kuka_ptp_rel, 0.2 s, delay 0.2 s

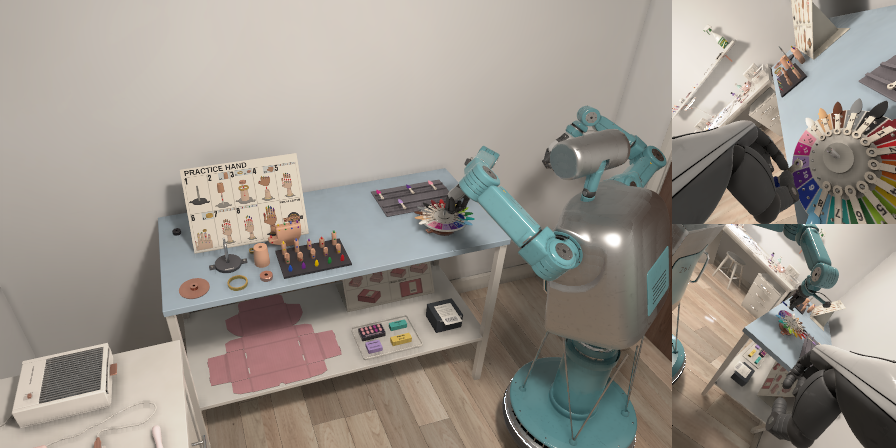R joints -15 83 66 121 119 -87 -24, 399 -358 166, 0 0 -100, 55 84 0, 8, tips 18 31 106, 18 64 108, 7 43 74. L joints 137 1 -113 82 104 -106 144, 548 69 107, -4 2 -100, -26 -97 0, 0, tips 17 -35 107, 19 -54 108, 6 -44 69. Torso joints 132. Base. Camera -267 1519 1221, 57 -58 -58, -73 -69 -2

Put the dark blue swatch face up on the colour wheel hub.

R: PTP_REL {A1 -0.19, A2 0.00, A3 -0.23, A4 -0.04, A5 -0.14, A6 0.22, A7 -0.17}
R: GRIP(7.5)
L: PTP_REL {A1 -2.39, A2 0.28, A3 0.90, A4 -0.09, A5 -1.73, A6 -0.35, A7 1.19}
L: GRIP(0.4)
SET_torso({t1 1.1})
